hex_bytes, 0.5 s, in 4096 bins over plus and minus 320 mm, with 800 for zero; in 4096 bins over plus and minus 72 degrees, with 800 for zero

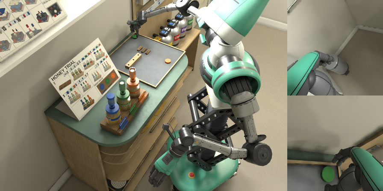R -70 1233 1731, 0 100 0, -47 0 88, 55, tips 15 12 125, 24 82 125, 6 82 125, -10 40 66, -21 39 60. L 71 1113 550, 1 100 -1, 79 0 61, 96, tips 15 12 123, 21 -106 124, 4 -106 125, -12 -107 122, -28 -104 102. Base. Camera 2083, 0 74 67, 100 1 0

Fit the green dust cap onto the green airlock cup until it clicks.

80B7B28748008008006C9800800800800800800800800800800800800800800800800800800800800800000800800800800800800800800800800800800800800800800800800
